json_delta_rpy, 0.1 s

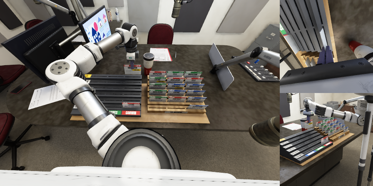R 788 70 226, 0 0 -100, 100 0 0, 1. Base. Head 2 52. Camera 245 2 634, 61 2 -79, 3 -100 0

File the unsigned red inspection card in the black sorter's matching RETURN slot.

{"arm": {"position": {"x": -0.3, "y": -0.5, "z": -1.3}, "grip": 0.00}}
